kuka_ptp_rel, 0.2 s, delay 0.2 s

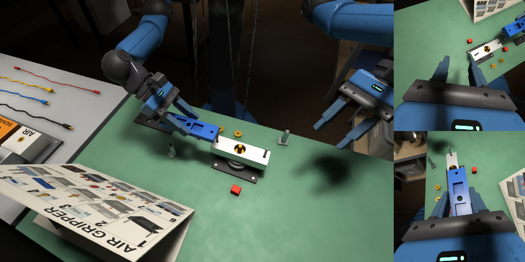R joints 4 13 87 48 -86 108, 572 -86 1003, 24 72 -65, 95 -32 0, 46. L joints 15 25 87 38 -94 118, 640 228 1068, 37 -53 -76, -82 -57 0, 46. Torso joints 807. Base. Camera 913 6 1433, -59 -13 -80, -10 99 -8

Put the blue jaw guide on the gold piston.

R: PTP_REL {A1 -5.66, A2 2.09, A3 -2.77, A4 -1.68, A5 4.43, A6 3.52}
R: GRIP(36.1)
